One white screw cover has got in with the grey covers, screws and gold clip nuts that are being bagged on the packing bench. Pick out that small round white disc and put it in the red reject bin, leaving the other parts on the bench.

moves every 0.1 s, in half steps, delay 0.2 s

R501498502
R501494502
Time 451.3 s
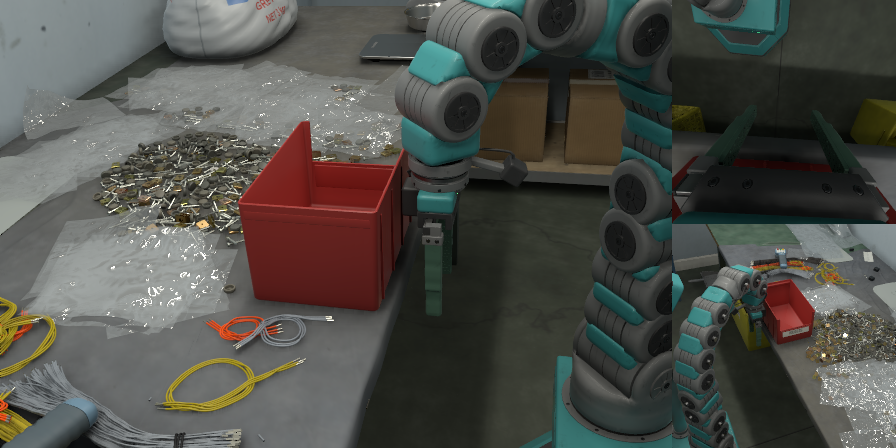C529 R521630447500600500475500403080e575558473

R501484502e499484498
R501468502e499466498
R501454502e499456498
R500446500e497456499
R500452500e497458499
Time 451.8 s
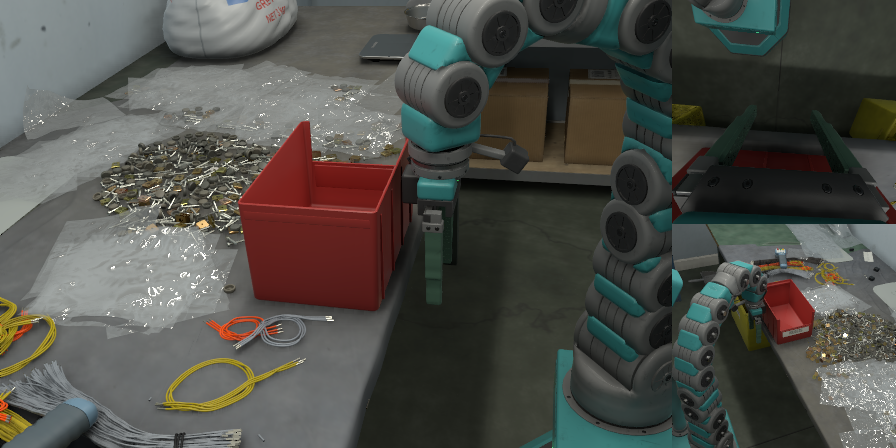C529 R521625447500600500475500403080e575555473

R501458502e499460498
R501462502e500460500
R501458502e500458500
R501458502e499458498
R501464502e499460498
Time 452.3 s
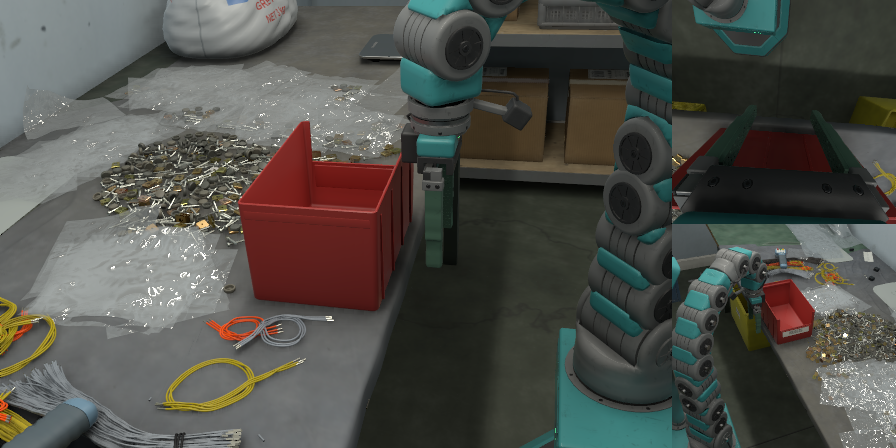C529 R521613447500600500475500403080e575543473

R501476502e499466498
hold
hold
hold
hold
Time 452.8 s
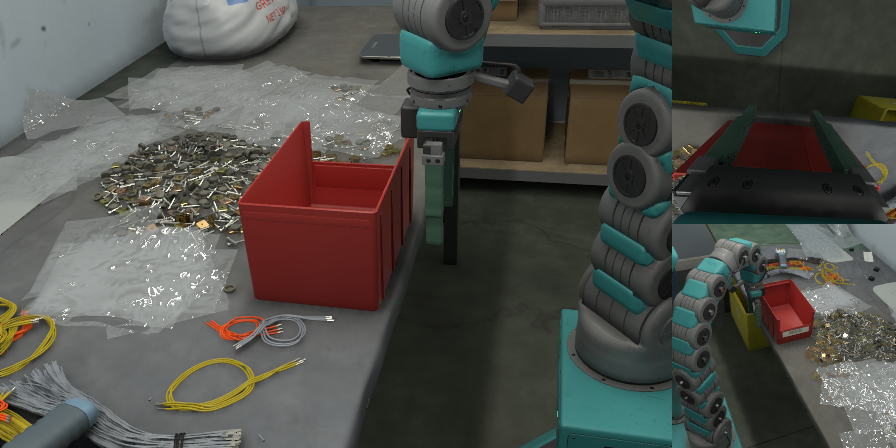C529 R521606447501600500475501403080e575534473

hold
R514476515497482508500
R533452533495462516493
R544428550494450523500
R542416564498444526489
R530412579506444529500
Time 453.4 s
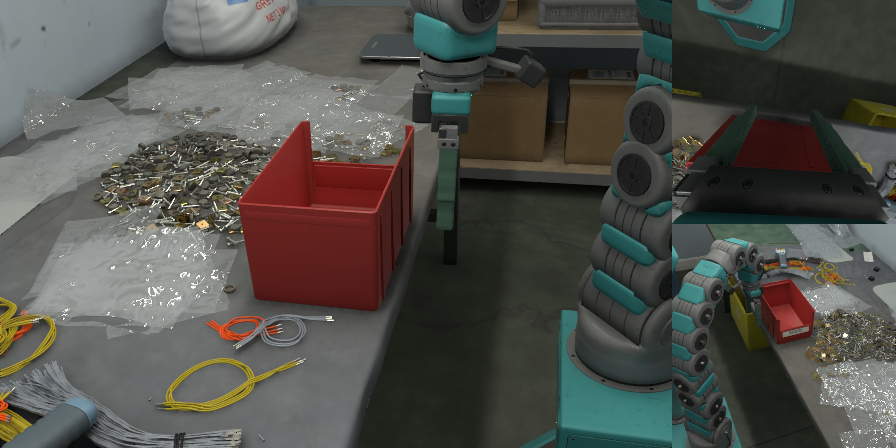C529 R524601450495600498489497401080e582533478

R511414591515448528490
R483422599521456527500
R456436602527460526495
R431458601536460522500
R411476598540458517496
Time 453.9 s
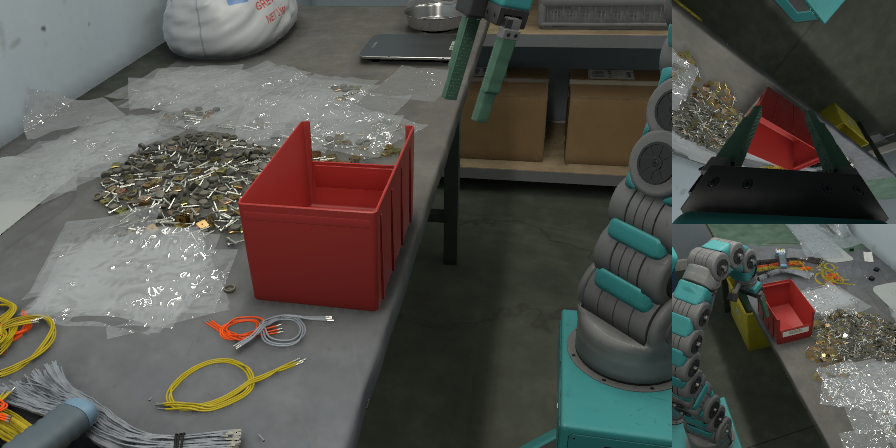C529 R529579472471595496537508407065e601530500

R397494589545452513500e446508521
R391508581548448509500e439514522
R390522570550444506500e434518516
R389530564553442502500
R391536559553440498500
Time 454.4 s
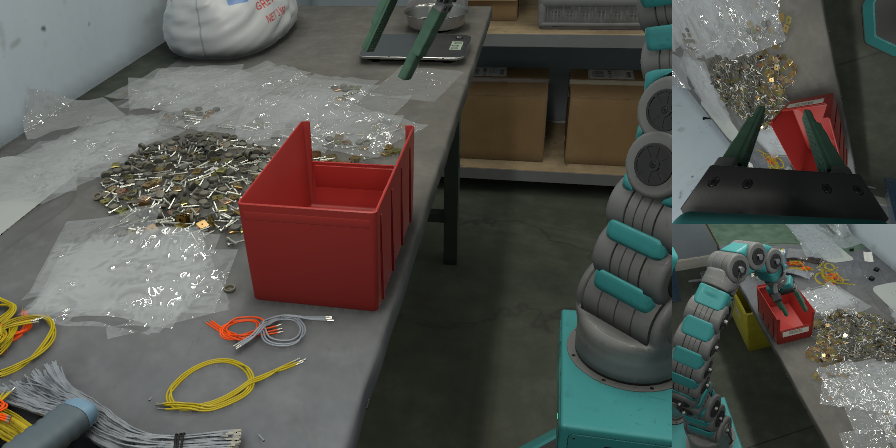C529 R508573495457590511566539436056e590532507

R391542554553438493500
R392548549552438491500
R396552542550440488500
R400556538551440485500
R399560536552440482500
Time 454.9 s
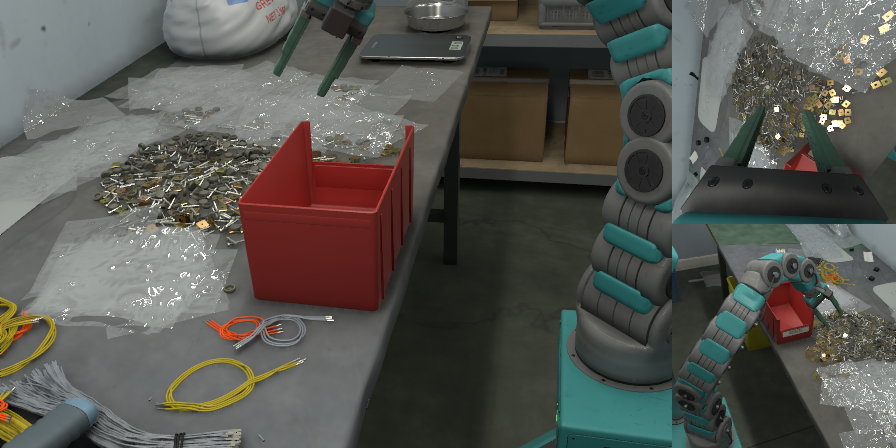C529 R476585512450583525586549510056e569539510

R403562534548442480500
R410560531544444480500
R426552522536452483500
R446542517529464487500
R470522511517480494500
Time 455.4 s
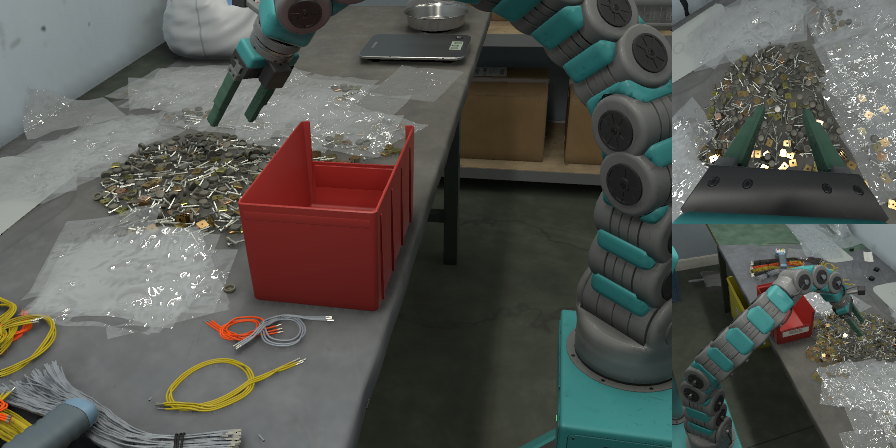C529 R449601521450580532569515570056e545549508

R489506505506492499500
hold
hold
R501506497500500500460
R500512496500500500460
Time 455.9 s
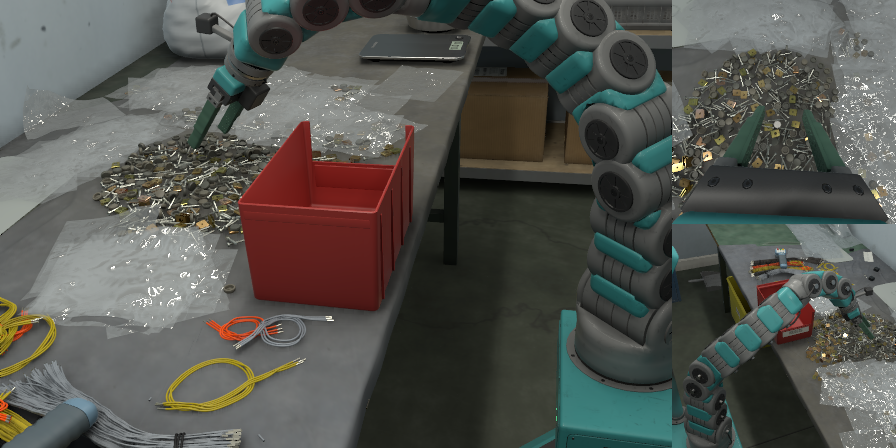C529 R442607523449579534556500583056e538553507

R499514494500500500460e496512505
R500514496
R502512495
R503512496500500500460
R501514497500500500463
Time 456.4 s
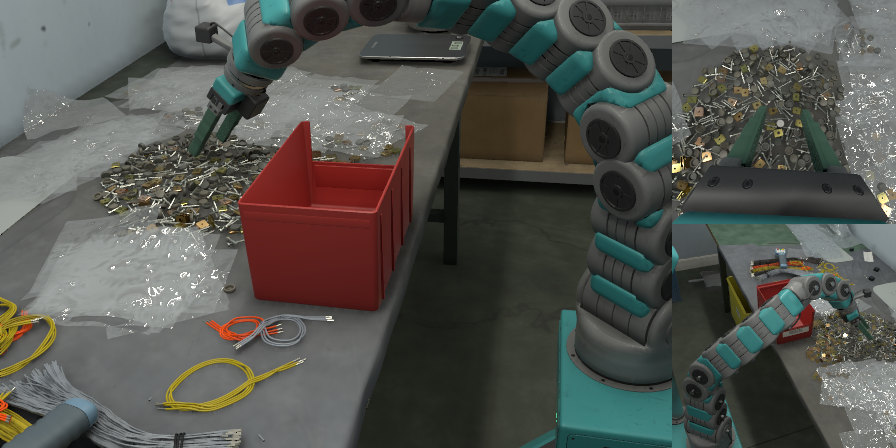C529 R441610522449579534556500583046e538554507

R502514499
R502512499
R500510500
R501510502
R501510502
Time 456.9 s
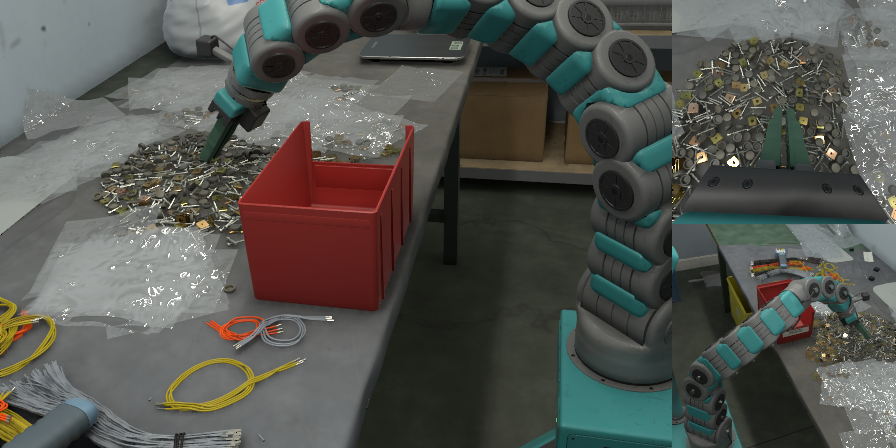C529 R441614521449579535556500583001e537556508

R501508502
R502508499
R502506499
R503506501
hold
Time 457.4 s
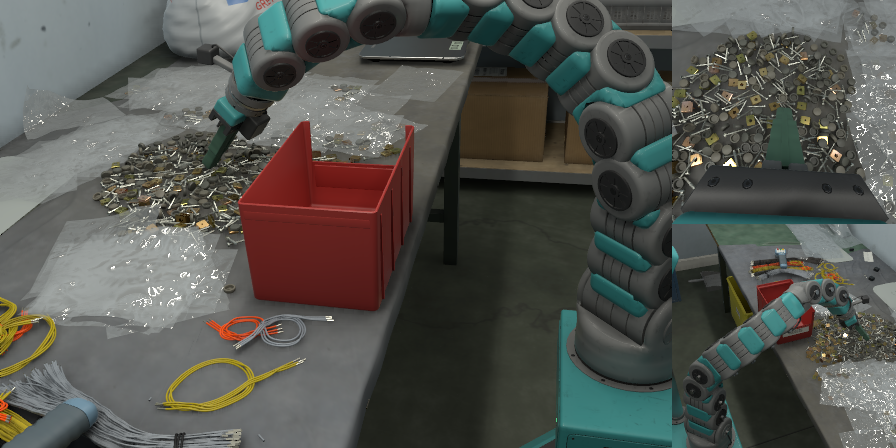C529 R441617521449579535557500582000e537557508

hold
hold
R497504504
R495502507
R493502508
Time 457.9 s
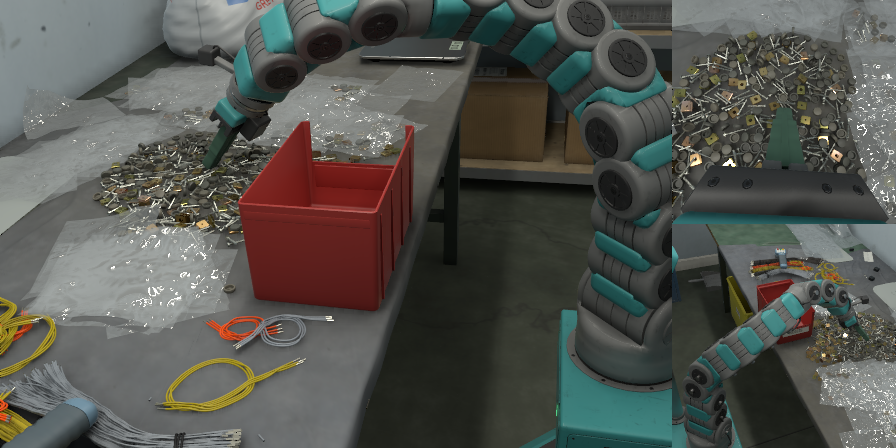C529 R441617521449579535556500583000e537557508

R493502508
R493502504
R494502497
R494502492
R495500491500500500526
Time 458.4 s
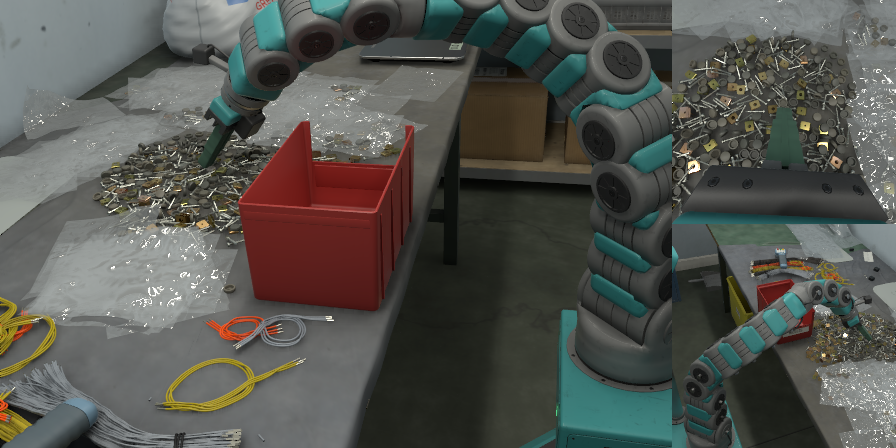C529 R439617523449579535556500583000e535557508

R497496495
R499492498
R501488502
R503488501
hold
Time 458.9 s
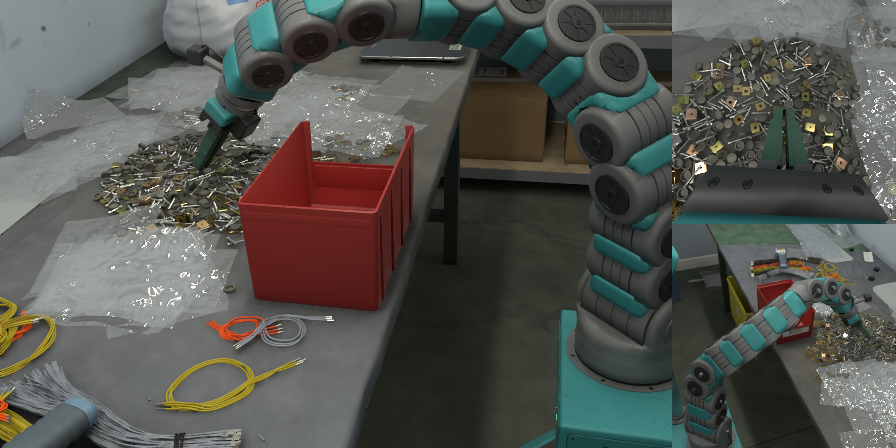C529 R438617521450579535556500583008e534557506

hold
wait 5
R504496503
hold
hold
hold
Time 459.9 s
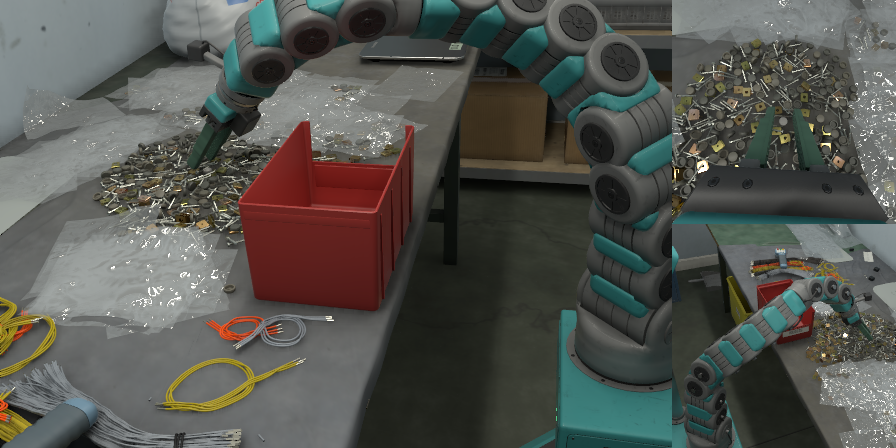C529 R438615521449579535556500583026e534557506

R507498501498500501492
R511500499
R509504500
R503508501
R501508502500500500500
R503508501
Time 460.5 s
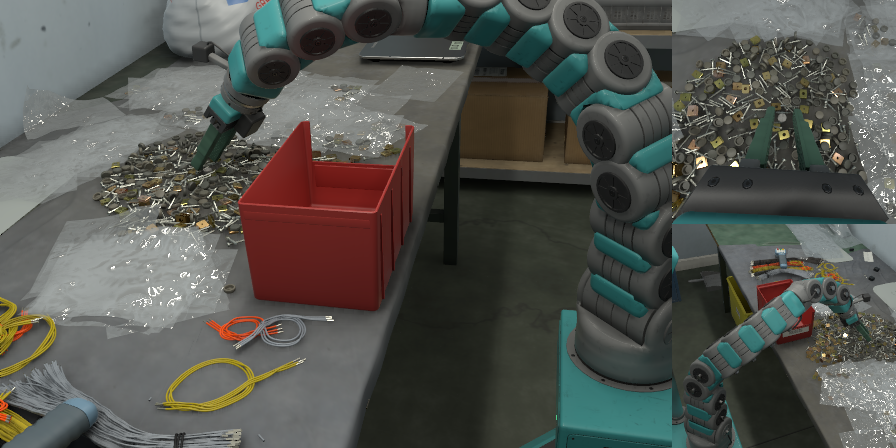C529 R439616521449579534556500583022e536556507

R503506501
R501504502
R501502502
hold
hold
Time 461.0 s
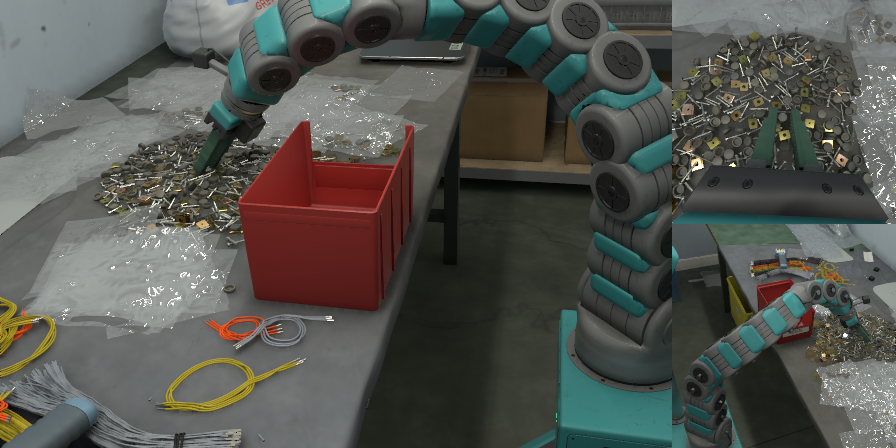C529 R439618521449579534556500583018e535557507

hold
R503498501500500500497
hold
R501496502500500500496
hold
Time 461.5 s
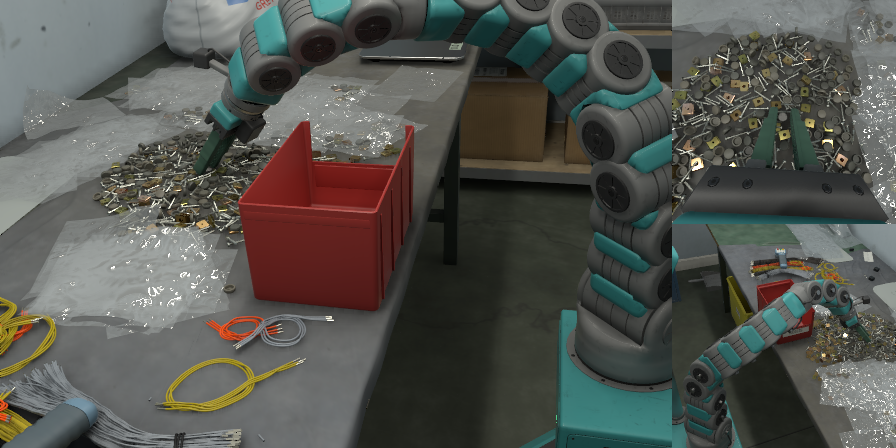C529 R439618521449579534556500583018e535557507

R503498501500500500497
hold
hold
R501492502
R501484502
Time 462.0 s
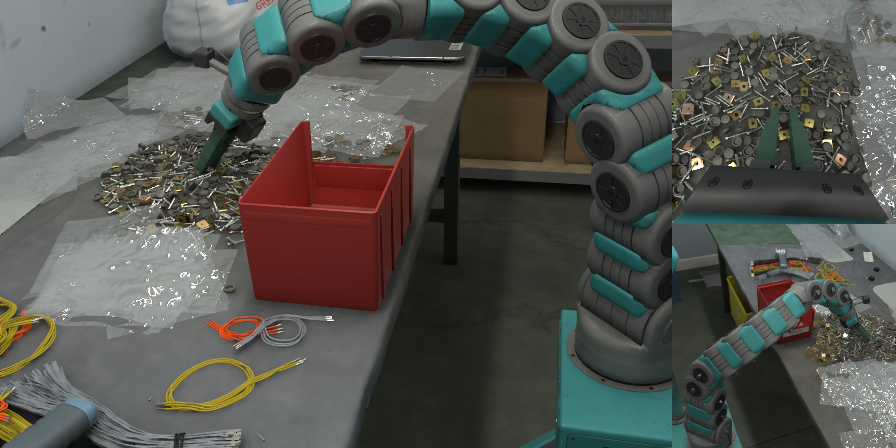C529 R440618521449579534556500583013e535557507

R503472501
R503462501
R501464502
R500474500
R503486501
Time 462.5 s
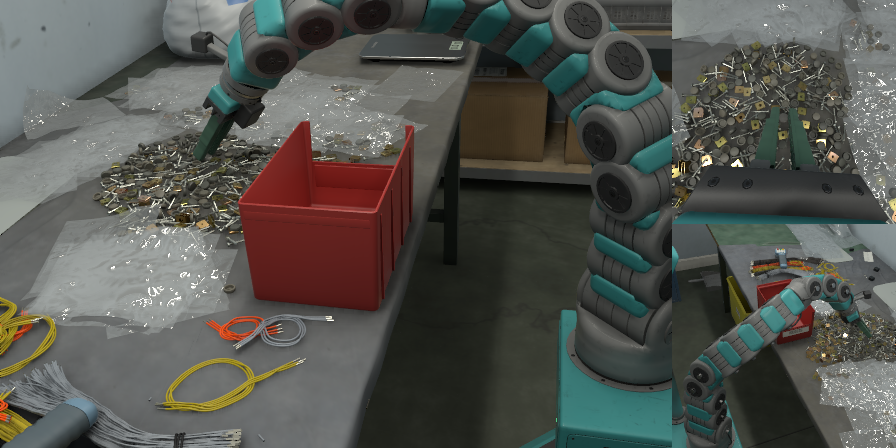C529 R440612521449579534556500583013e536555506

hold
hold
R501498502
R504494498
R513482486
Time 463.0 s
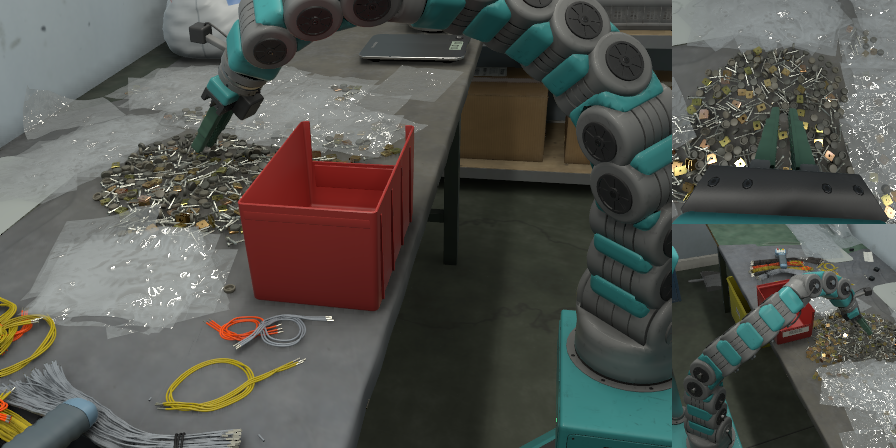C529 R440609521449579534556500583013e536554505

R526466473499498498500
R539450457498494496500
R546438445497492495500
R552432439496494493500
R553432437496494493500
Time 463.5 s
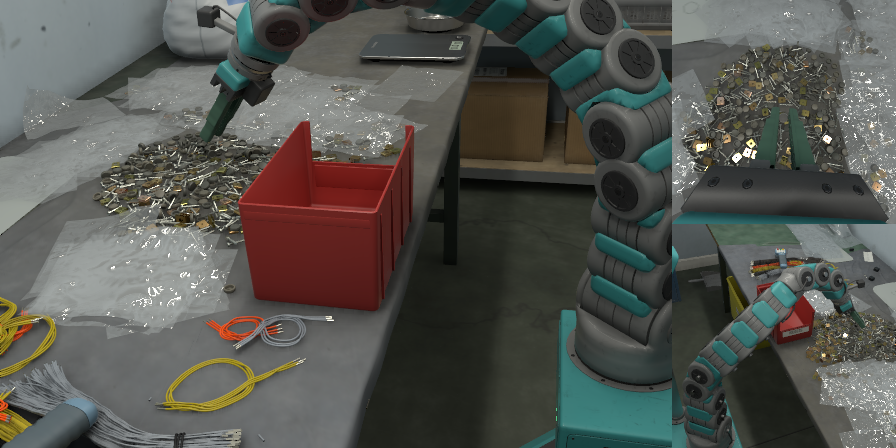C529 R446601514449580532554500584013e540550503

R555436436498492492500
R556442433497490490500
R559450431495490489500e522476468
R561458426494488488500e520480469
R564472424494486485500
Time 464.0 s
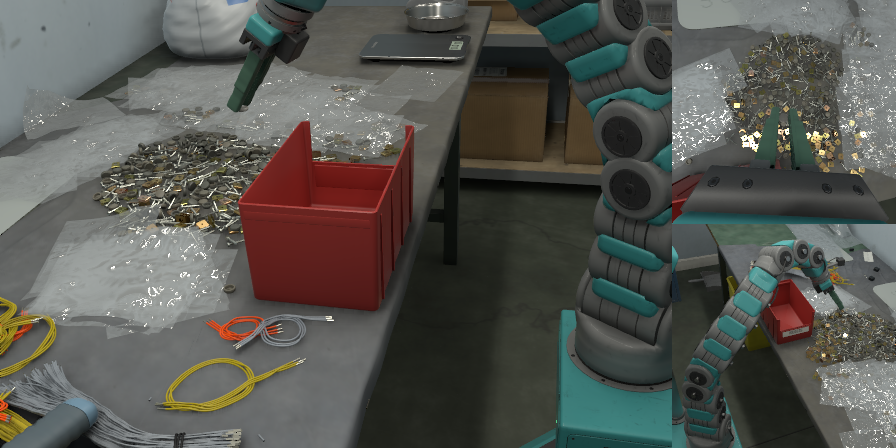C529 R460584496453584526547499588013e550540494

R563480422494484483500
R565488421493482481500
R565500421493480481500
R558518425493482481500
R552534435493484481500
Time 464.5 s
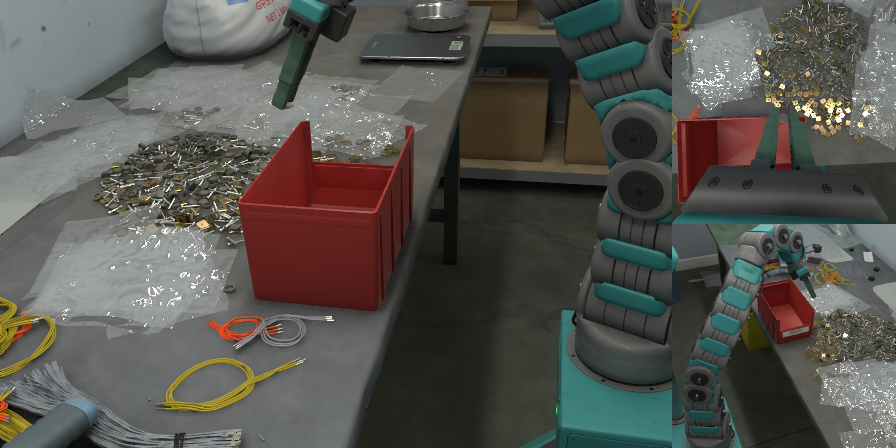C529 R477578475462591515534499594013e556535487

R534556458494490483500
R517572480495494487500
R503578494495498489500
R500576500495500491500e474532532
R498576501496500493500e473532530
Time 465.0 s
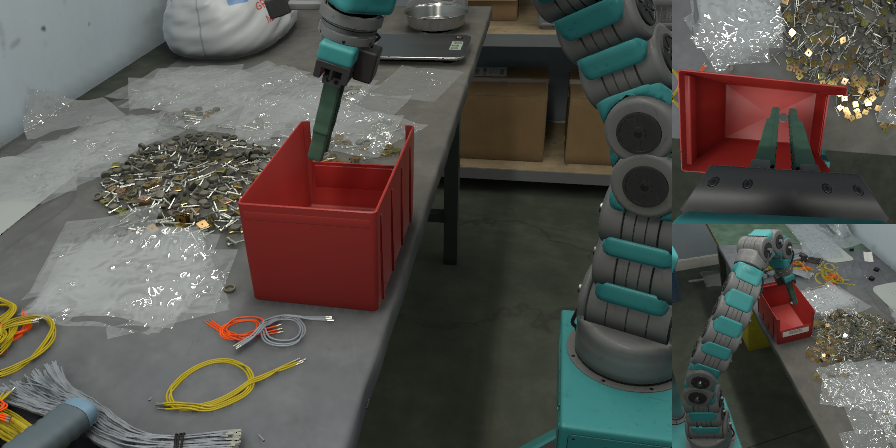C529 R486592463473596507524499597013e556537488

R500576500498498492500e475532522
R498564501e480528517
R500550500498500496500
R501536502
R501526502
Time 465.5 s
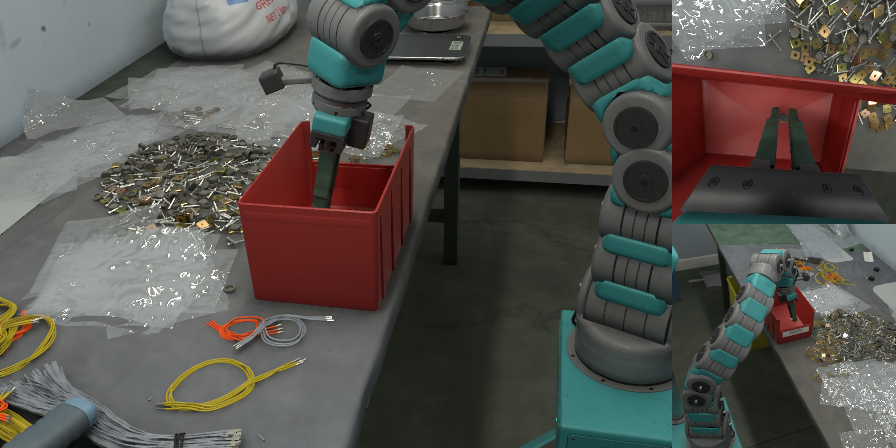C529 R485612463479598505524500597013e549545495

R503514501
hold
hold
R502498499498500501515
hold
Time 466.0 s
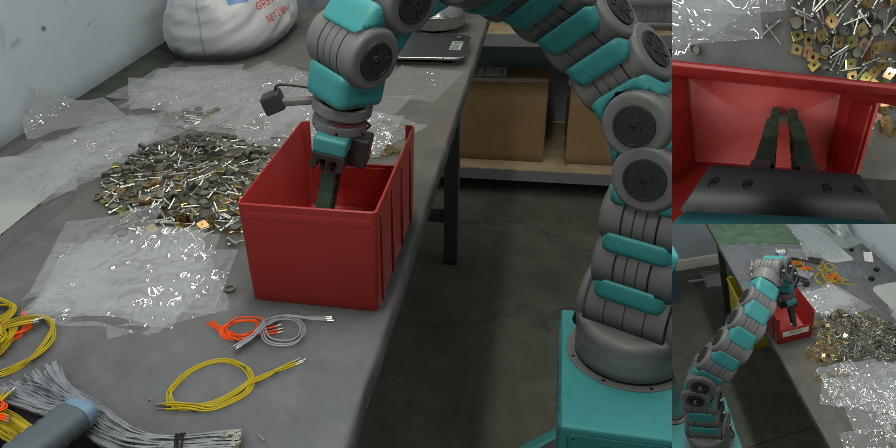C529 R485617463480598505524500597013e548548496

hold
hold
hold
hold
R501494502
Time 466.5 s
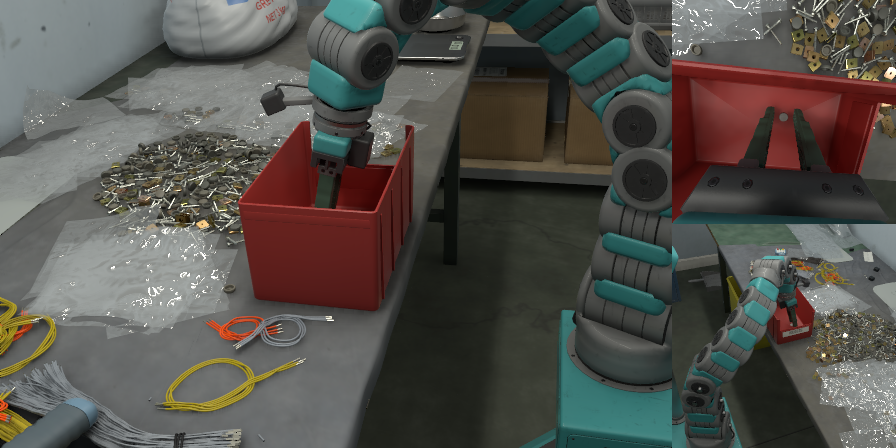C529 R485617463480598504524501597028e548548497

R501476502
R503456501501500502505
R504434503
R504418503503500505512
R504412500504500507500
R506406499504500507519
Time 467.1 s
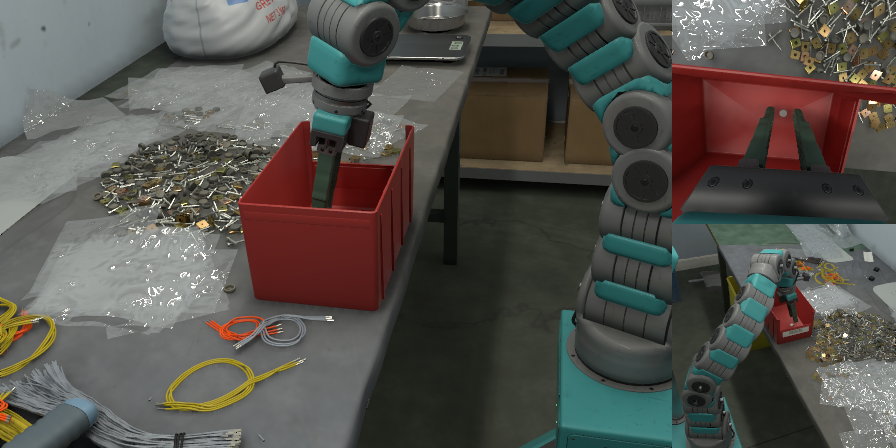C529 R486608463479598505524501597028e550544495

R507408501502500508500
R505412502502500508505
R506434503503500505500
R504456503503500505500e515482468
R504468503e518482466
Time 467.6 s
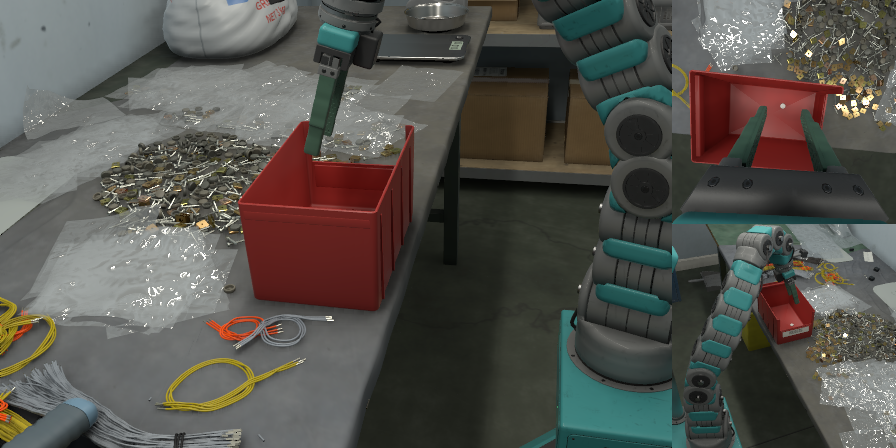C529 R487584463472596506524501597050e556535486

R501478502e511488469
hold
hold
R503500501500500500500
hold
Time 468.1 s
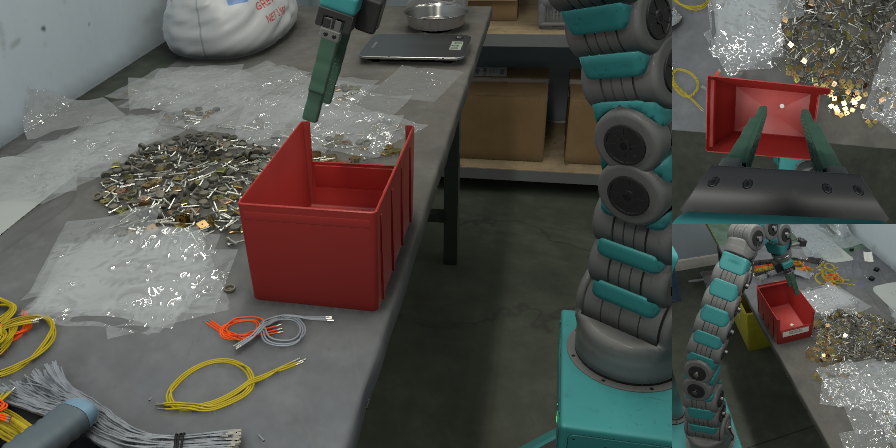C529 R487576463470595507524500597050e559532479

hold
hold
hold
hold
hold
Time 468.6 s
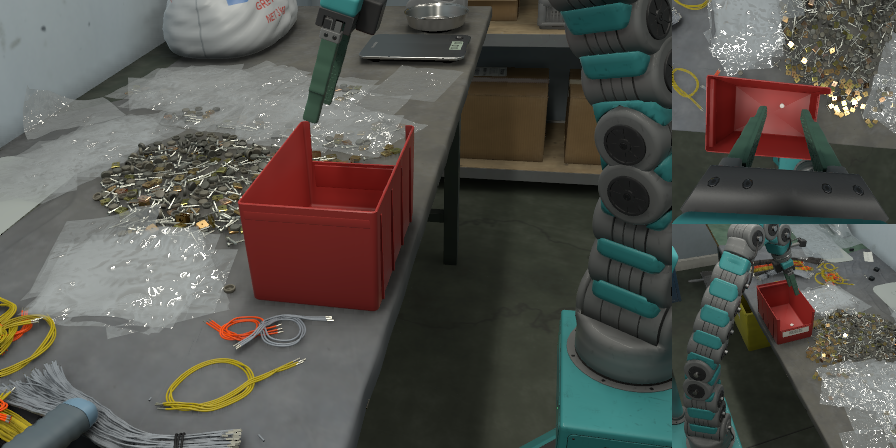C529 R487576463470595507524500597050e559532479

hold
hold
hold
hold
hold
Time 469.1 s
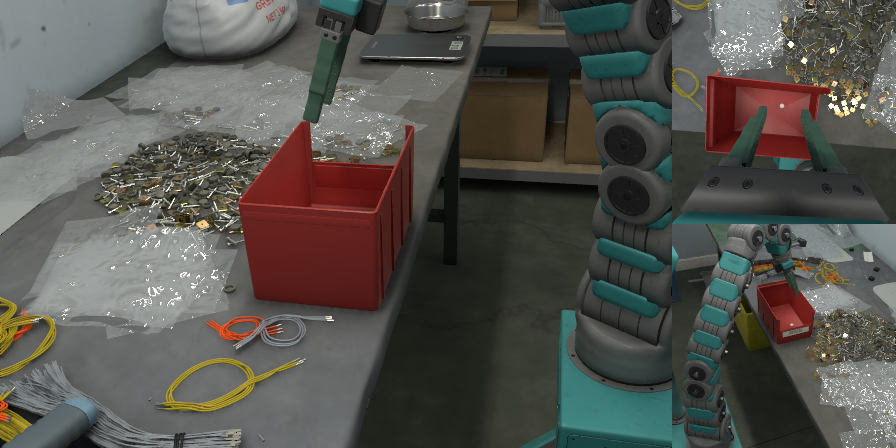C529 R487576463470595507524500597050e559532479

done
